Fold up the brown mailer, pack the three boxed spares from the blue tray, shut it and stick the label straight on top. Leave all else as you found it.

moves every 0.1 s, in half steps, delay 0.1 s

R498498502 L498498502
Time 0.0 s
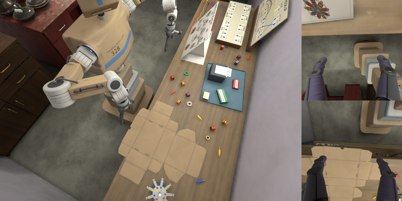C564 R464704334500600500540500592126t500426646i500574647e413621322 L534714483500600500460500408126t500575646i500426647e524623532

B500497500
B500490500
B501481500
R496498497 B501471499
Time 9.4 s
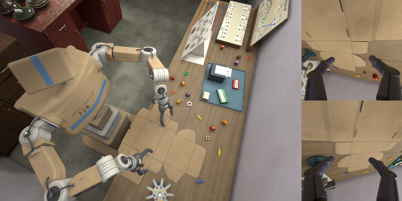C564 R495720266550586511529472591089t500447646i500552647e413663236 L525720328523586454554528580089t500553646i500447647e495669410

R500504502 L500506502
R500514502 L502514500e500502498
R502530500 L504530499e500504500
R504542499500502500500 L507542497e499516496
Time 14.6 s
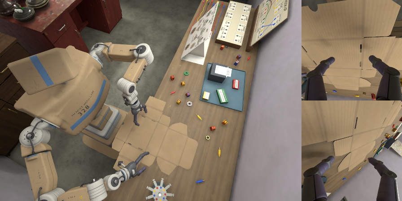C564 R491729266564563544520431569089t500447646i500552647e393682225 L480732335521596479544509589089t500553646i500447647e489651396

R516490471545504479500 L425514499517496506500e444458427
R518492473545504481500 L453522500511496504500e465486452
R518492473545502481500 L475530503e486512470
R515494477541502482500 L491530502502500502500
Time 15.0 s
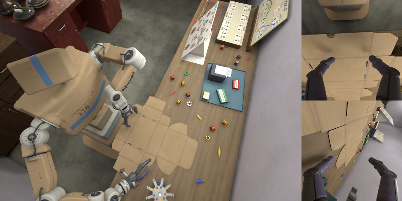C564 R495727260572536559510410543089t500447646i500552647e388690225 L467736334519598491541500591089t500553646i500447647e479641381

R512494480534502485500 L495526503
R506494489523502488500 L497518504
R505496497 L495516503
R508498510 L495512503
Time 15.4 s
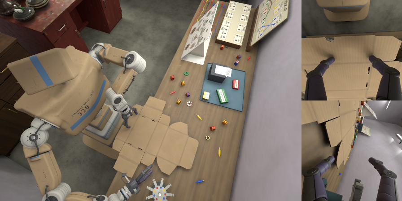C564 R497726256575516564501403523089t500447646i500552647e390697229 L466741334518598491542500591089t500553646i500447647e479645378

R517498526 L497510504i500501500
R530502543502500500500
R538506553 L500500502
R543506560
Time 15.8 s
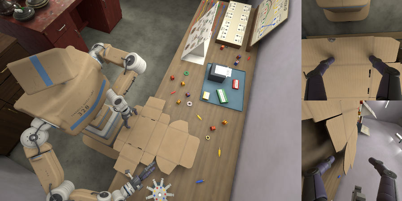C564 R502727261575515564501402522089t500447646i500552647e393699231 L466743334518598491542501591090t500553646i500447647e479647378

R542504562498500498500
R531500549500498492500
R517496538502496482500
R495492523502492472500 L500492502
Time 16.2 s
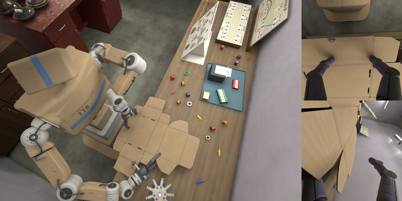C564 R510728272575512565497402521089t500447646i500552647e401701237 L466743334518598491542500591090t500553646i500447647e479647378

R481486512504490462500 L500484502
R478484506504490462500 L502470502
R481486504504492470500 L502458500500500498500
R487490505502494482500 L511456494496504491500
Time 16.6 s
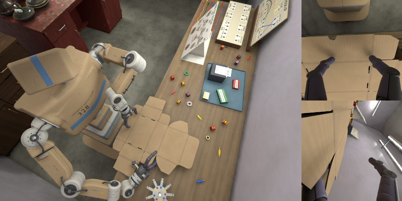C564 R507725274571493570472406518089t500446646i500552647e402706240 L466739334518598491542500591089t500553646i500448647e479645378

R493494505t500501500 L521464486489510483500
L535478479481516472500
L547490471476520460500
L552500466471522455500
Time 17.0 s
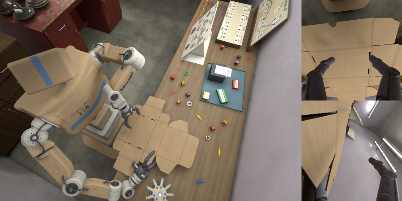C564 R506725274569489572467407517089t500447646i500552647e403706242 L472733330532593480549502587089t500553646i500448647e477640380

L552504464471522455500e492518478
L545508473475520462500
L531514480482516470500
L519522490488508481500e512548490
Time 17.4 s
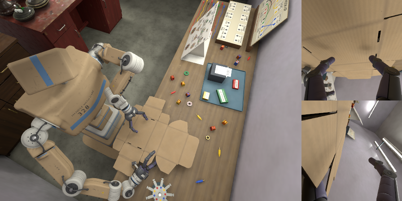C564 R506725274569489572467407517089t500447646i500552647e403706242 L483734323551576459562501579089t500553646i500448647e476643376

L507528497e513546495
L502528502e509530498
L497524504
Rt500502500 L495518503
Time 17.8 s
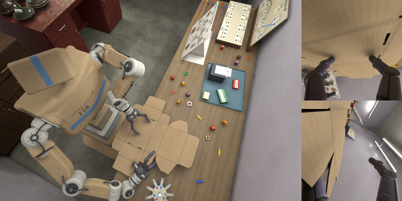C564 R506725274569489572467407517091t500445646i500552647e403706242 L485739321555571455564500577089t500553646i500448647e477650373

Rt500504500 L495518503i500499500
L497516505
Rt500506500 Lt500499500
hold
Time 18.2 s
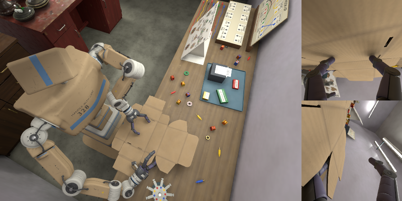C564 R506725274569489572468407517091t500444646i500552647e403706242 L485740321555570454563500577089t500553646i500448646e477652373

Rt500506500
hold
R491490506496496491500t500506500
R481484510488492481500 Li500499501
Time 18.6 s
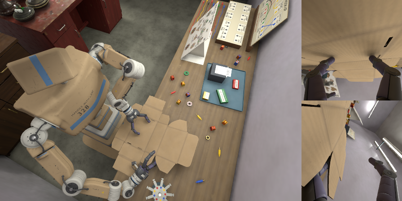C564 R506725274569489572467407517090t500446646i500552647e403706242 L485740321555570454563500577089t500553646i500448646e477652373

R466480517476486468500 Lt500499500
R450476524466480456500
R441476529457474450500t500505501
R439482526451474451500
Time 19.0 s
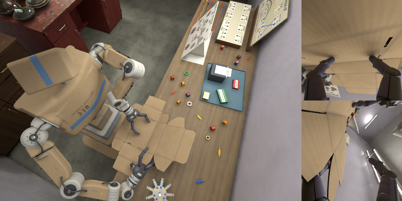C564 R498721278557487581443423528089t500447645i500552647e402704240 L485740321555570454564500577089t500553646i500448646e477652373

R440492524446474454500 Lt500499501
R441502520443474461500 L495514503504500503500
R446508513440474463500 Li500499501
R453514509445472462500
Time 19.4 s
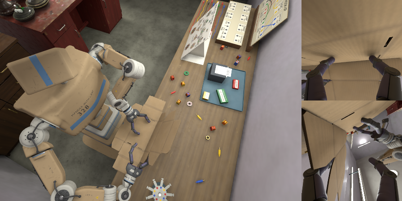C564 R486721282540506591418459539089t500447646i500552647e400693232 L485740321555570454564500577089t500553646i500448646e477652373

R463516502450466457500
R472516498456460456500
R479514494460454457500 Li500498501
R484516490460452455500
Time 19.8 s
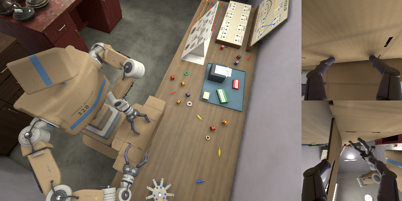C564 R479725282523528593403498524089t500447646i500552647e403680230 L485740321555570454564500577089t500553646i500448646e477652373

R488514491463452453500
R489514492463452453500
R494512491462452455500
R496512491460452455500t500505500
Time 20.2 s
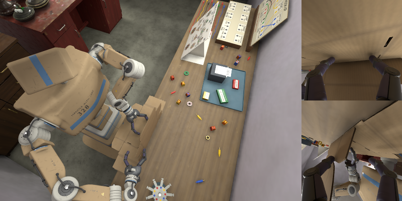C564 R476729279504548587406532487089t500447646i500552647e412670236 L485740321555570454564500577089t500553646i500448647e477652373

R500510492462452455500
R501508494462452455500 Li500497501
R500506500462456457500 Lt500498500
R497504505461460461500
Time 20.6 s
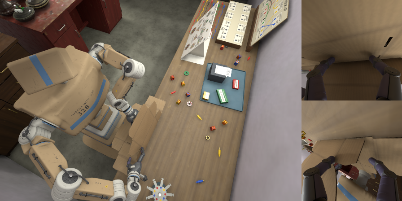C564 R476732277497570571431550447088t500448646i500552647e419659243 L485740321555570454564501577089t500553646i500448647e477652373

R491504512459462469500
R486506518458468475500t500502501
R486506519463474482500t500500501 Lt500498501
R488504516472482488500e503470523
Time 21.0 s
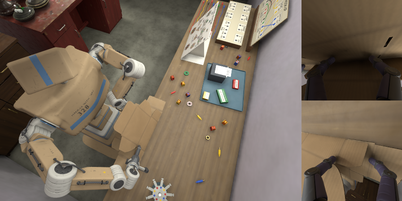C564 R474733278499587549458544421085t500451646i500552647e419645249 L485740321555570454564501577089t500553646i500448647e477652373

Rt500498500e504492511
R497498504500500502500t500498500
R502498498518512512500t500497500e504542480 Li500497500
R510494492535522520500
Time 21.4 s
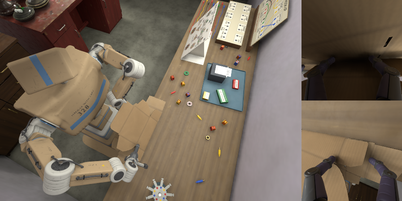C564 R474734278499590543462539416087t500449647i500552647e419641251 L485740321555570454564501577089t500553646i500448647e477652373

R513492488543534527500
R510490492544542534500t500499500
R502490498543546540500e505580487
R497490505542548544500t500500499e500574488
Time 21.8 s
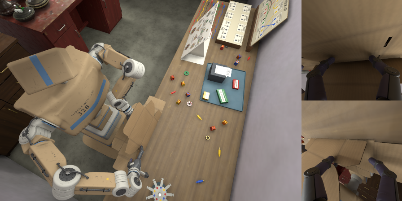C564 R476732277496573568435550442090t500446646i500552647e420655245 L485740321555570454564500577089t500553646i500448647e477652373

R495488513539548547500t500501499e497562487
R497488514537546547500e485554483 Lt500499500
R501486515537548547500
R503484515538548545500t500501500
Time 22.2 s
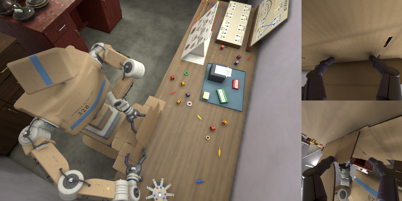C564 R476729279502551586408534482090t500446646i500552647e418668242 L485740321555570454564500577089t500553646i500448647e477652373

R505482515537548547500
R509482514537548547500
R514480513538546545500
R518478512540544545500t500502501
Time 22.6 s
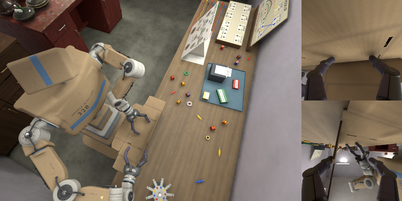C564 R478726282520531593402501520089t500446645i500552647e411679235 L485740321555570454564500577089t500553646i500448646e477652373

R527478506544540544500 Li500496500
R537478500551534541500
R540480492553528538500t500499500 Lt500498500
R540482486552522533500t500499500
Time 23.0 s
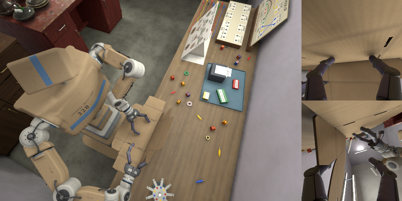C564 R485722282538509592416462539088t500448646i500552647e404692234 L485740321555570454564500577089t500553646i500448646e477652373

R521484468539516527500
R497484448520512521500
R472484431501508515500 Li500497501
R457484424490504510500
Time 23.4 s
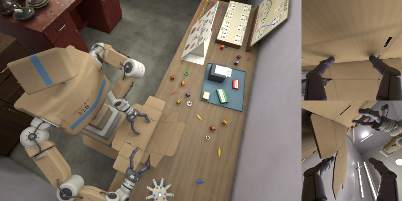C564 R488719273548497588429439536089t500447646i500552647e404697237 L485740321555570454564500577089t500553646i500447646e477652373

R457486434487500505500
R467488452489498504500 Lt500498501
R481492474 Li500496501
hold
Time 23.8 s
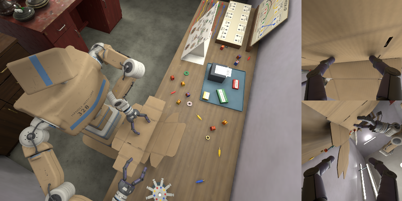C564 R480717260548506587432439541089t500447646i500552647e399690230 L485740321555570454564501577089t500553646i500448647e477652373

R498498502498500500500
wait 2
Li500496500
hold
R499496506
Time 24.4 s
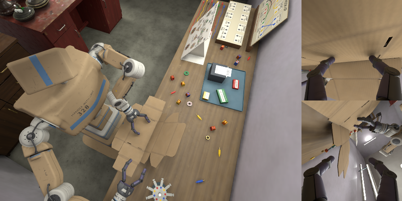C564 R480717260548507587432439542089t500447646i500552647e398688229 L485740321555570454564501577089t500553646i500448647e477652373

R501496506
hold
R499498504
Li500495500
hold
R497498505496498499500t500508500i500492500 L495512503t500502500i500492500
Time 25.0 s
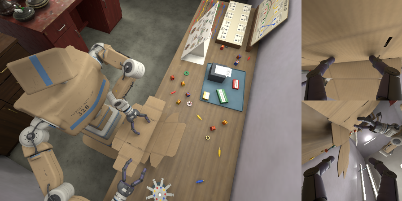C564 R480717260548507587432439542089t500447646i500552647e398689229 L485740321555570454564500577089t500553646i500448647e477652373

R487498514486496499500t500512500i500489500 L495506503i500491500
R475498523470494498500i500489500 L497500504503500505500t500503500
R456500534449488498500t500506500i500488500 L502492502508498510500i500491499
R446500544435484497500t500503500i500495500 L508484500515496517500t500504500i500496499
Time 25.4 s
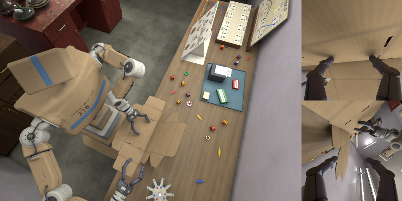C564 R478717262546515587431444546069t500457646i500543647e395688227 L485740321554571455564501577094t500553646i500443647e477651374

R440500551427482495500t500504500i500495500 L515482495523494529500t500502500i500503500
R438502552426480495500t500504500i500496500 L522488492529494539500i500505501
R438504552424480494500t500505500 L525492489530494543500
R440506553426482495500t500505499i500492499 L523494488528494541500i500503500
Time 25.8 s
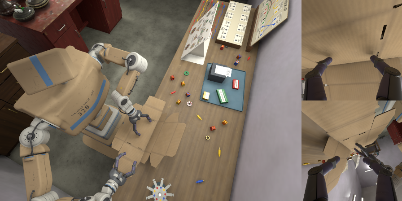C564 R466719271538554575424473558058t500462646i500536647e384681222 L488738320541586469560500580099t500557646i500442647e481647380

R438506554425480497500t500502500i500499500e528446504 L518498492524494534500
R438506554425480497500t500501500e550424513 L511504496517496524500
R443508558429482495500i500502500e576408528 L504510501510498512500t500499500
R450514563440484496500e595406553 L502514502
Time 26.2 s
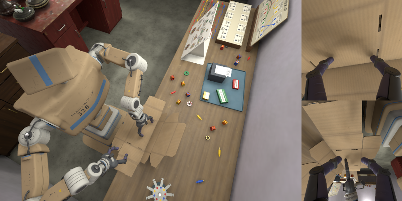C564 R454722280533585542416506554050t500466646i500533647e388670222 L492739318520597485557500582096t500557646i500445647e480649378

R464518576456488497500e607406575 L500512502
R477524589474494499500e606420590 L499514504
R487532601488498498500e600434607 L499514504500500500500
R492536605495500497500e592452615
